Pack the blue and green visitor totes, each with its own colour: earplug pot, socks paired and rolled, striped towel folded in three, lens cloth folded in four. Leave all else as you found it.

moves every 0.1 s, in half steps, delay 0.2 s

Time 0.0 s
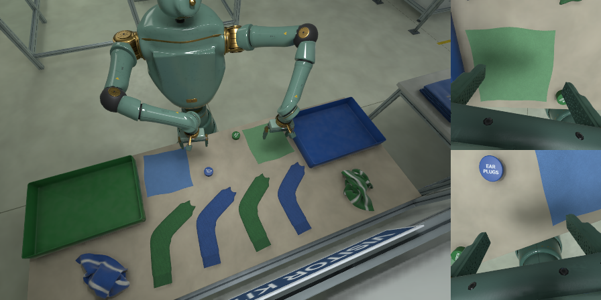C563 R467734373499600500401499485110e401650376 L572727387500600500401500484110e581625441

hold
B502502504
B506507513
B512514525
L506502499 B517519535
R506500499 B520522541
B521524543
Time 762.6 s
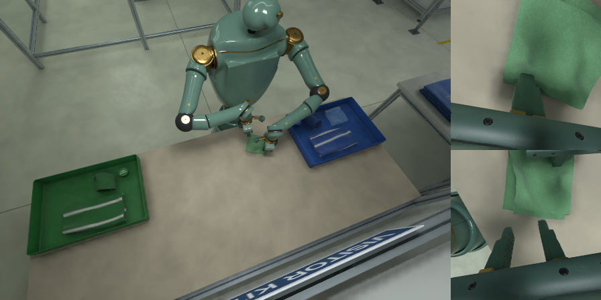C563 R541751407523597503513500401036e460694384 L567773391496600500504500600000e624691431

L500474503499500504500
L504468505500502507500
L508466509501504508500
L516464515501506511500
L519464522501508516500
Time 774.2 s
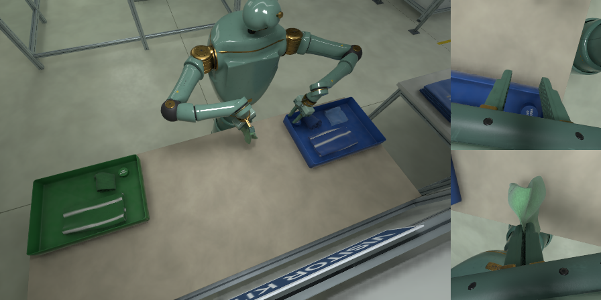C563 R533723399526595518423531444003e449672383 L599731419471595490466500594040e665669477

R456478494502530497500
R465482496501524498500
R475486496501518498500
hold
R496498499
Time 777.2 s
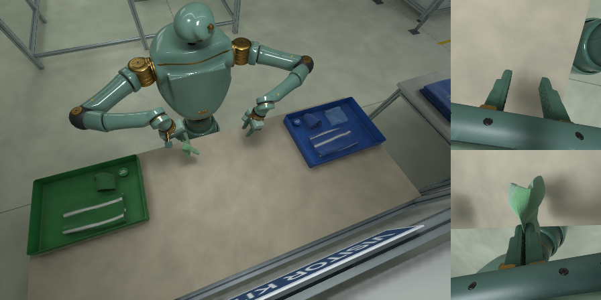C563 R452718373532594512412534468003e365668367 L530731394471595490466500594040e599669454

B500434500
B499434500
B499434501
B499434501
B500435500
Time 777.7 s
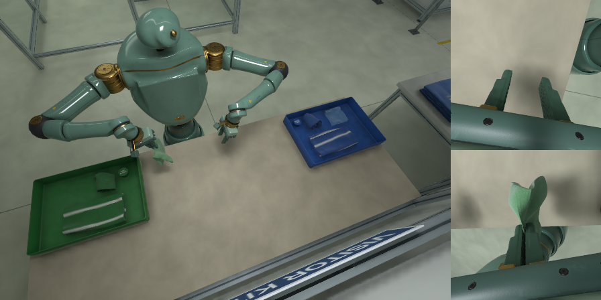C563 R420718361532594512412534468003e334668356 L498731383471595489465500594040e567669442

B500435500
B500436500
R499498502 B499438501
B499439501
B500441501
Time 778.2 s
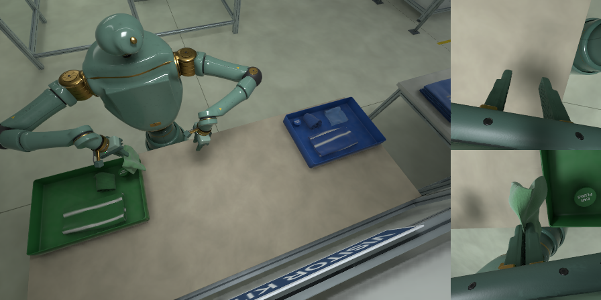C563 R389718350532594512412534468003e302668344 L466731371471595489465500594040e535669431

B500444500
B500446500
B499448500
B499450500
B500454500
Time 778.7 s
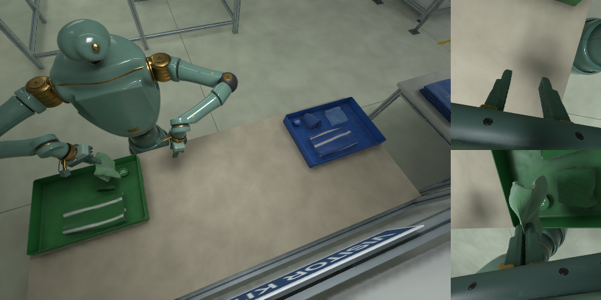C563 R361717340532594512412534468003e274668334 L439731361471595489465500594040e507669421

B500457501
B500461501
B500464500
B500468500
B499472500
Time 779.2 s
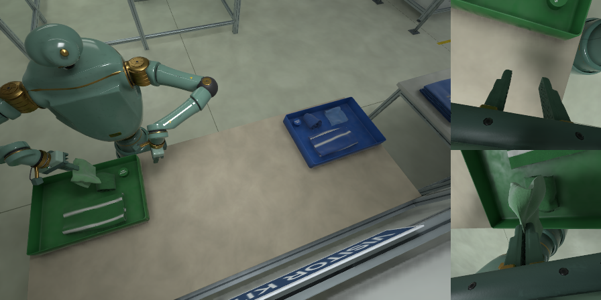C563 R340717332532594512412534468003e252668326 L417731354471595489465500594040e484669413

B499476500
B500480500
B500484500
B500488500
B500493500
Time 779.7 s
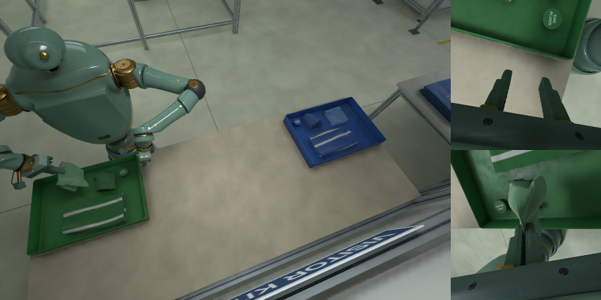C563 R328717328532594512412534468003e239668321 L405731350471595489465500594040e471669408

hold
hold
hold
hold
hold
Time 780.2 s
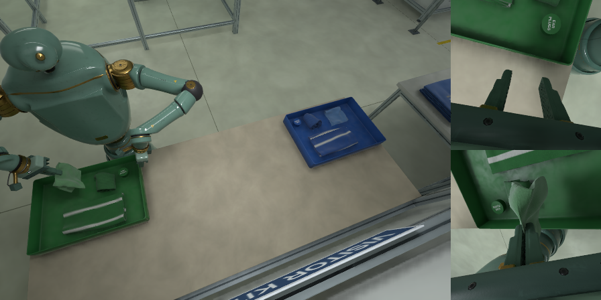C563 R326717327532594512412534468003e235668320 L403731349471595489465500594040e468669407

hold
hold
hold
hold
hold
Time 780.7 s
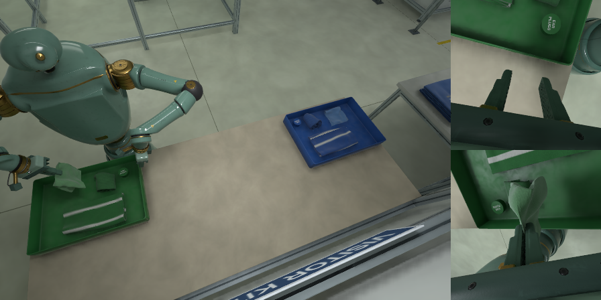C563 R326717327532594512412534468003e236668320 L403731349471595489465500594040e468669407

hold
hold
hold
hold
hold
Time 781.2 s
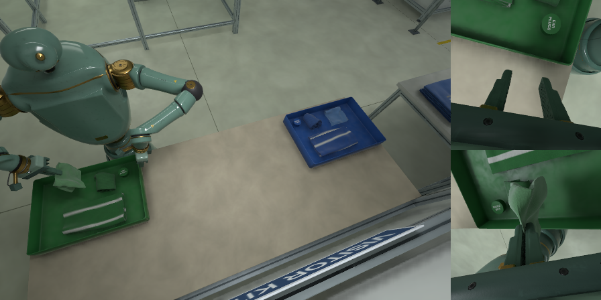C563 R326717327532594512412534468003e236668320 L403731349471595489465500594040e468669407

hold
R496510499501500496500
R491522498502500491500
R484538498507500485500
R480548497509500479500
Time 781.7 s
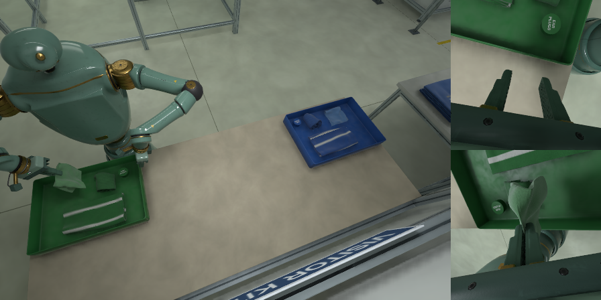C563 R325719327534593512413536468003e235669320 L403731349471595489465500594040e468669407

R479556494508502476500
R481558495508502476500
R490556497507500478500
R496554499507500480500
R496552499505502484500
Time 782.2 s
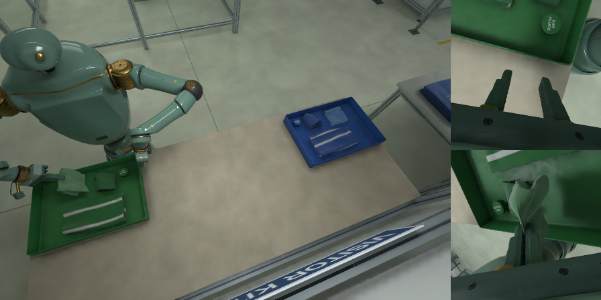C563 R321732326551584519421554471003e224677330 L403731349471595489465500594040e468669407

R496550499504502488500
R493544500502500491500
R490540497501500496500
R484536495
R478534493500500503500
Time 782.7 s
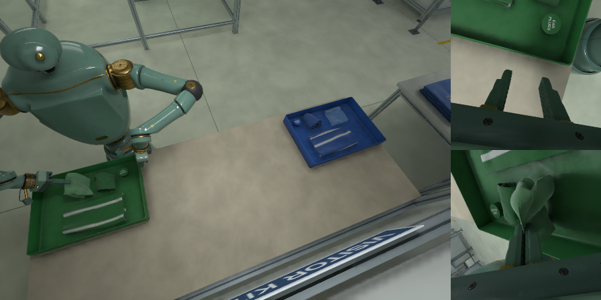C563 R319745325560577522428564474003e221682334 L403731349471595489465500594040e468669407

R473532492498500506500
R472530491497500508500
R469528488496500512500
R467526487495500514500
R466526489495500516500
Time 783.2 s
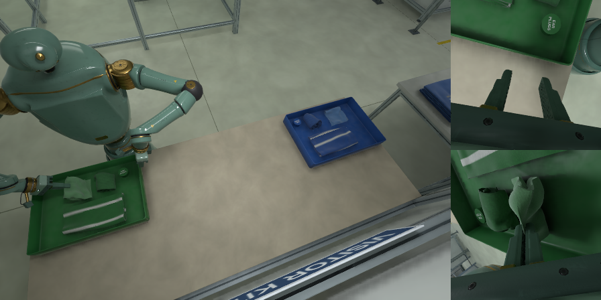C563 R313754323557579521425561473003e220683336 L403731349471595489465500594040e468669407

R466526489494500518500
R466526489491500521500
R469528488491500521500
R470530490493500522500
R472530491492500524500
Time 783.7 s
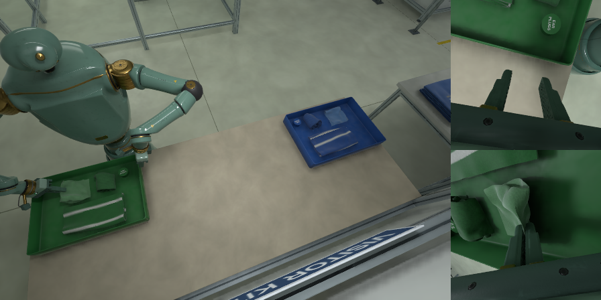C563 R304761320544588516417547470003e219683337 L403731349471595489465500594040e468669407

R476528492491500525500
R480524493490500523500
R486518495494500518500
R491512498495500514500
R496506499
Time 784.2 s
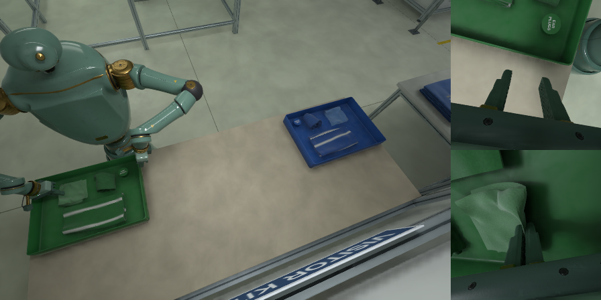C563 R298768317525596509410527467003e222685334 L403731349471595489465500594040e468669407

hold
hold
R499500502
R499500502500500500514
R499500502500500500504
R500500500500500500507
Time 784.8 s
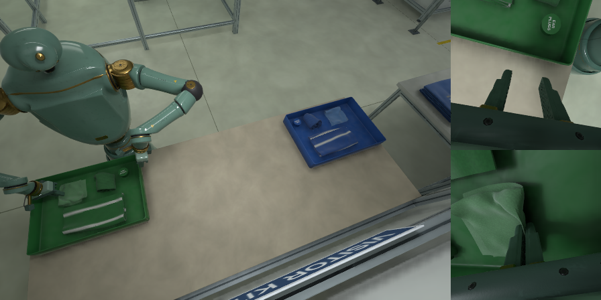C563 R297770317521597507409523467003e223686333 L403731349471595489465500594040e468669407

hold
hold
hold
R499498502500500500506
hold
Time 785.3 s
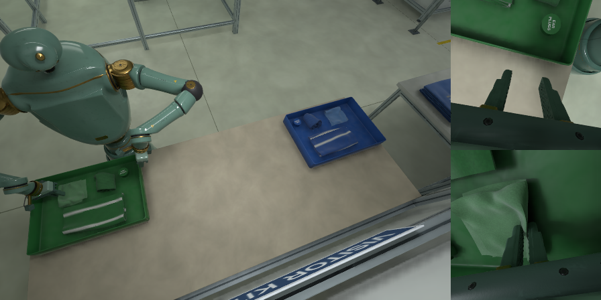C563 R297770317521597507408523467009e223686333 L403731349471595489465500594040e468669407

R500498500500500500506
hold
R500500500500500500505
hold
hold
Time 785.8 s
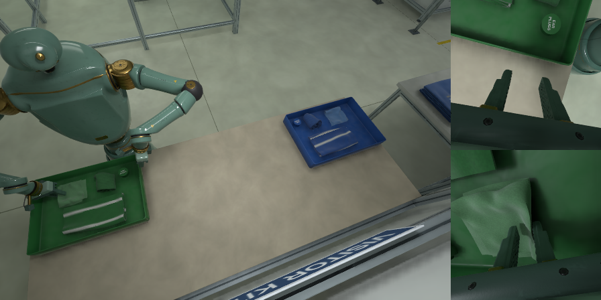C563 R297770317521597508408523467026e223686333 L403731349471595489465500594040e468669407

R499498502
R496496499499500502500
R491494498
R488492496499500504500
R485490496499500504500
R484486495499500504500
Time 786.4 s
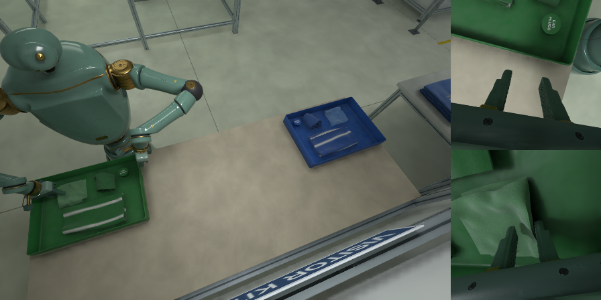C563 R296769317520598507408522466026e223686334 L403731349471595489465500594040e468669407

R484480495498500506500
R486474495498500506500
R490470497497500508500
R494464498497500508510
R504456501497500510500e508482486
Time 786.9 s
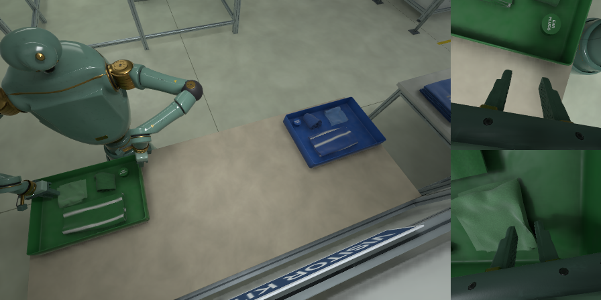C563 R292764315516599506407516466026e221683335 L403731349471595489465500594040e468669407

R515448504497500513510
R525442504496500515500
R528444506493500515504
R524456505496500512500
R515470504498500509500
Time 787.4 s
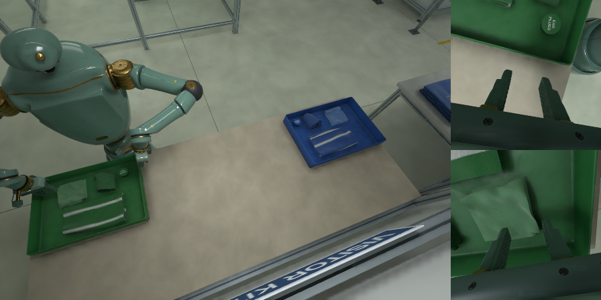C563 R295751316505600502406506466050e223679331 L403731349471595489465500594040e468669407

R506484502499500504500
hold
hold
hold
R501498496498494499500
R502496491497488498500
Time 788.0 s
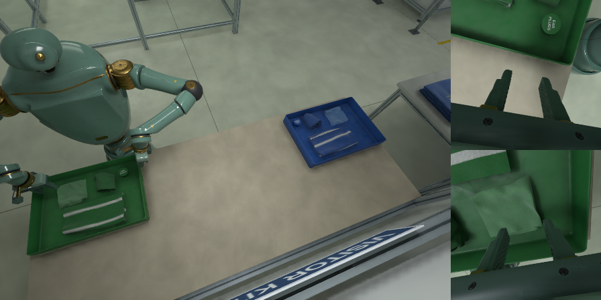C563 R298746316500600500406500466050e228678326 L403731349471595489465500594040e468669407

R501492486495480496500
R499490482494472495500
R498490476492468494500
R498490476492468494500
R500490477493468492500
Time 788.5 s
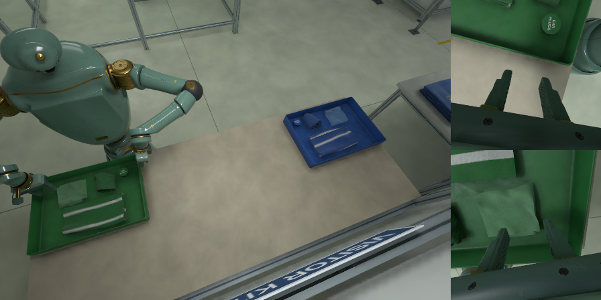C563 R298745314503600497412501453050e227678327 L403731349471595489465500594040e468669407

R500488477493468492500
R500488477492468494500
R500490477492468494500
R500490477492468494500
R500490477493468492504
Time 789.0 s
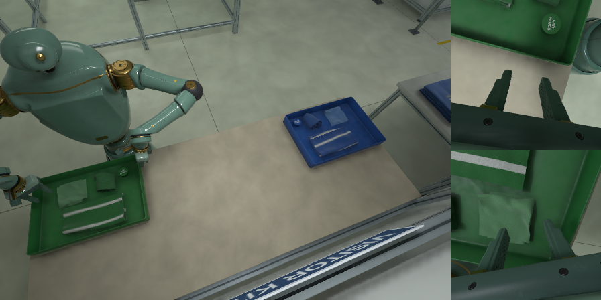C563 R298742307510599492429502430050e224677330 L403731349471595489465500594040e468669407

R498490476492468491500
R498494476493468490500
R497498475496468489500
R496500472497470488503
R495500471497470488500
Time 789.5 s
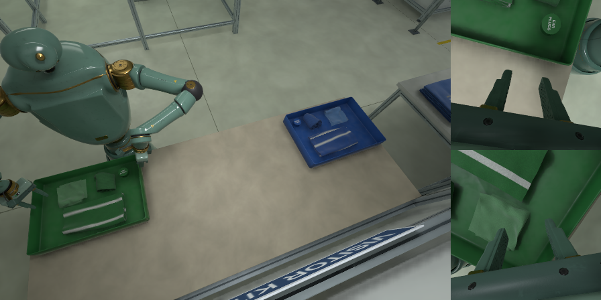C563 R298740301520598490452501412054e221676333 L403731349471595489465500594040e468669407

R495500474498470486503
R495500474498468486500
R495500474498468486503
R496500472497468488500
R495502474497468488503
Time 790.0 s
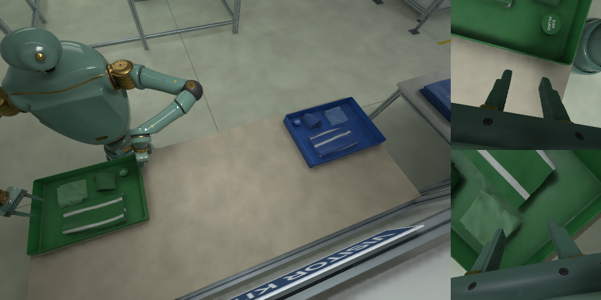C563 R297740294533594496479503402060e219677335 L403731349471595489465500594040e468669407

R495500474498470486500
R495500474498470486503
R495500474497470488500
R494500475497470488500
R496500482497476490500
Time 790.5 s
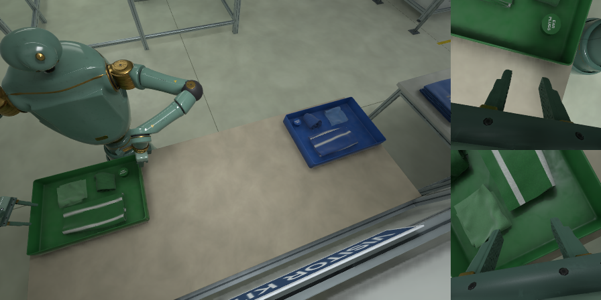C563 R296741286544590505507503400069e221679333 L403731349471595489465500594040e468669407

R497500488498484493500
R498500493500492497500
R498500499500498500504
R502500501500500500500
hold
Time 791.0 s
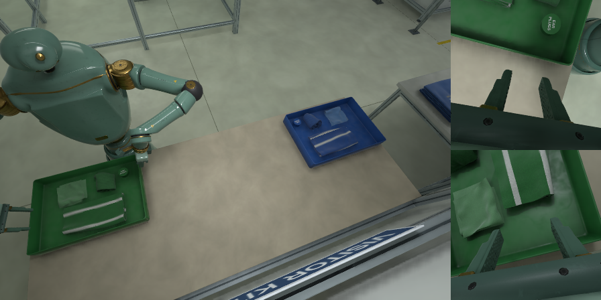C563 R295741282549586513526500403069e224681331 L403731349471595489465500594040e468669407

R499498502500500500497
hold
hold
hold
R501500506500504500500
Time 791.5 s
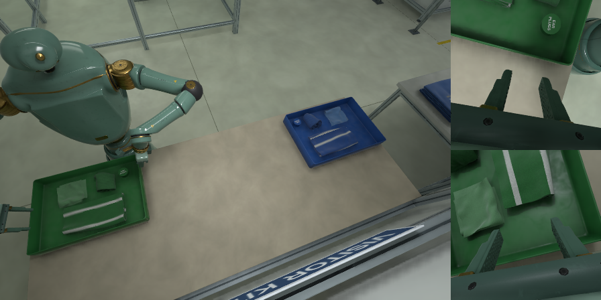C563 R295741282548587513526500403070e224681331 L403731349471595489465500594040e468669407

R501500511500512500500
R500502520500520500500
R499502527498526499500
R498502532498530499500
R497502533500532500500
R498502532501532498500
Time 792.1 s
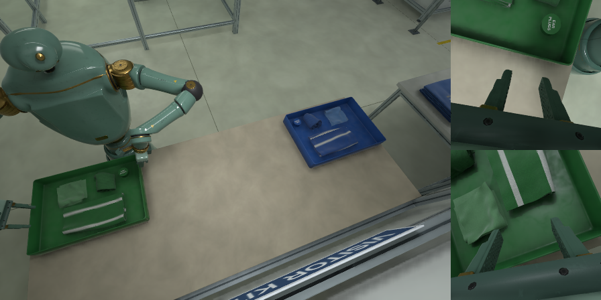C563 R295742286550586506513500401070e220679335 L403731349471595489465500594040e468669407

R498502532501530498500
R497502533500530500500
R497504533498532499500
R498510536498532499500
R495518539501532498500
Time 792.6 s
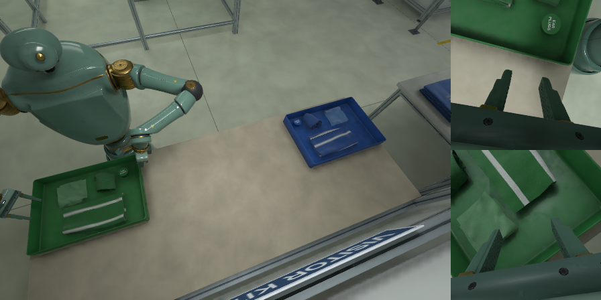C563 R294742294550586492485500401070e213676343 L403731349471595489465500594040e468669407

R493524542501532498500
R491530544498532499500
R492534547498530499500
R492534547500530500500
R490534545500530500500
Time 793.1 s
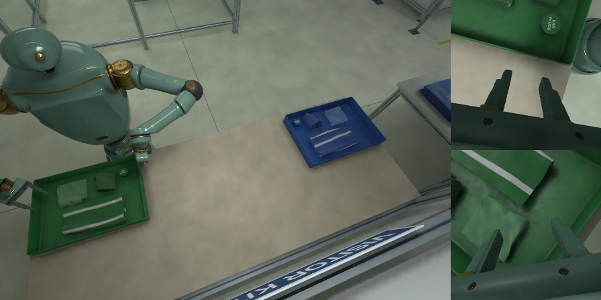C563 R293747304547585477457499410070e209673350 L403731349471595489465500594040e468669407

R491532541498530499500
R493524532498524499500
R496516522500516500500
R496508512500508500500
hold
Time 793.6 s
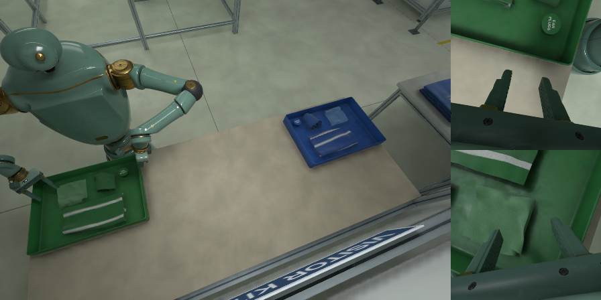C563 R291755315540585466436500423070e208674352 L403731349471595489465500594040e468669407

hold
R500500500
R501498498
R504494498503502502500
R505490496508504506500
R508482496514506511500
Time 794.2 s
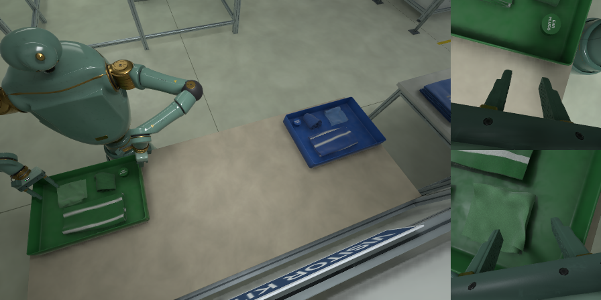C563 R291757316539585464433500426070e208674352 L403731349471595489465500594040e468669407

R512476494519508515500
R515470494522508517500
R516468495523508520505e531512450 L500500500500500500509
R517466498523510520500 L503498502501500498500
R517462498521512519515 L505498504502500494535
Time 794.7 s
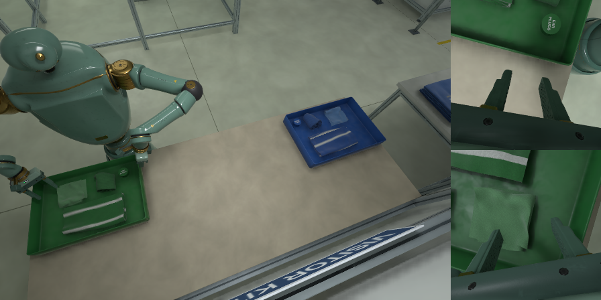C563 R293752315528592474429502430070e211677346 L403731349471595489465500594040e468669407

R519458502521514519500 L507496508504500488500
R521454506519516517515 L510496510505502486526
R521452506519518517500 L511496511507502485500
R520454507518516516505 L511496511505500484508
R516464505513512513500 L508496509504500488500
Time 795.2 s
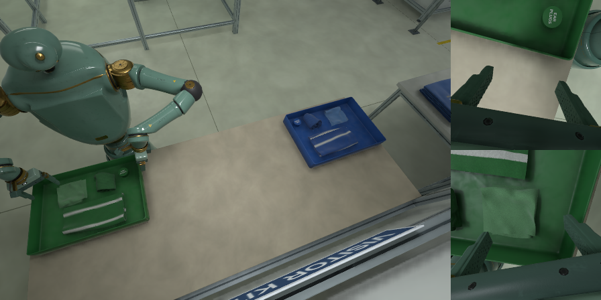C563 R298742315511599490421502439105e221678333 L404731350478597492465500594101e468667406

R510474503508508509500 L505496506503502492500
R505486504505506506500
L502498501500500497500
hold
R500500500
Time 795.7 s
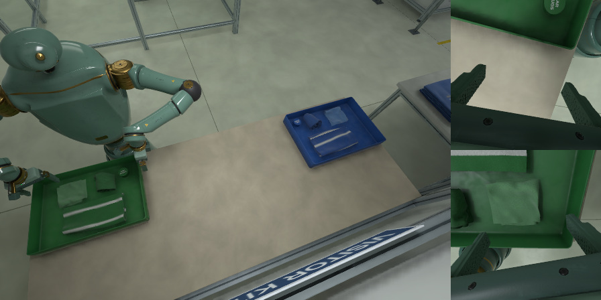C563 R301733316500600500415500447110e229676325 L406730352486599495466500594109e467665403

R500498500 L499498502
R500488500e498490503 L499488502e499496502
R500472503e498472506 L499472502e498488506
R500456503498500499500e500456507 L500454500e495474509
R500448503e500450507 L499448502e495468509
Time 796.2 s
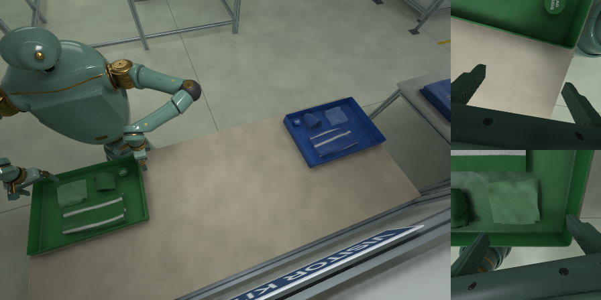C563 R301732316500600500415500447110e230675325 L407728352487599495466500594109e467665403

R500446500e500448507 L500448500e495466506
R500454500e501452506 L500456500e495468506
R500468500e501462506 L500468500e496476505
R500486500502500501500 Le498492503
hold
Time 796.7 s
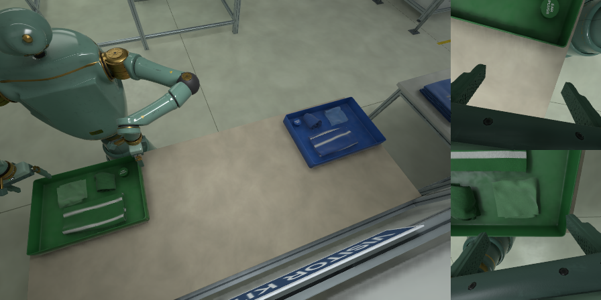C563 R301719316500600499415500447110e230662326 L406716352487599495466500594109e466657405

hold
hold
R499498502
L500498503
hold
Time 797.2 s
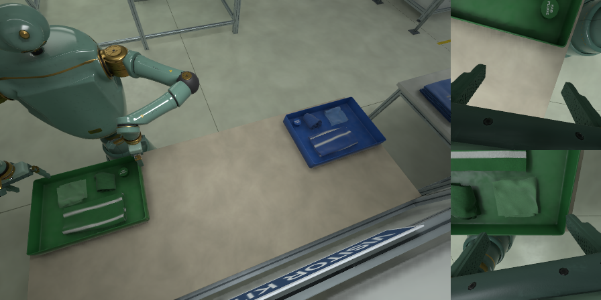C563 R301719316500600500415500447110e230660327 L406715351487599495466500594109e465656406

hold
hold
hold
hold
hold
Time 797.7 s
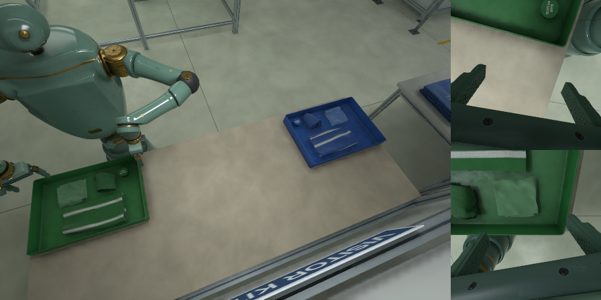C563 R301719316500600500415500447110e230660327 L407715352487599495466500594109e465656406

hold
hold
hold
hold
hold
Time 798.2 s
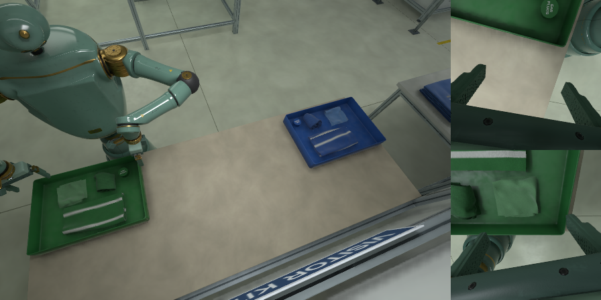C563 R301719316500600500415500447110e230660327 L407715352487599495466500594109e465656406

done
